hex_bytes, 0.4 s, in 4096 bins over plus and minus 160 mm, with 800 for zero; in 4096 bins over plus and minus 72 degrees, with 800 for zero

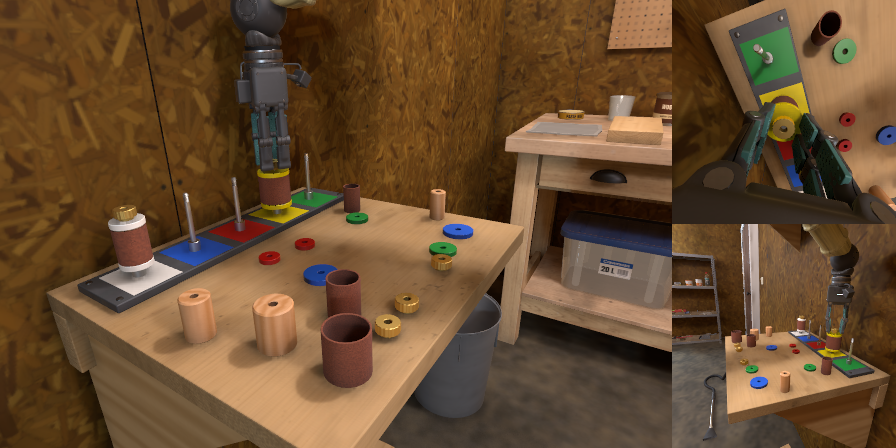R -119 167 747, -1 100 0, 35 0 -94, 35. Base. Camera 1165, -2 37 93, 100 4 0

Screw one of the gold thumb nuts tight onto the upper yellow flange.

8057F98057FE809533AF4800800800
